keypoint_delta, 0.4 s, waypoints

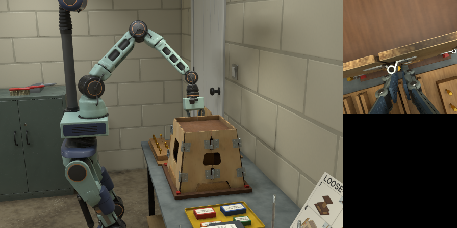R 109 567 1807, 5 98 -21, -99 1 -16, 11. Base. Camera 742, 0 25 97, 100 2 0

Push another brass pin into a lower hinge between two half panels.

R500505501489500498510500501 B500500500
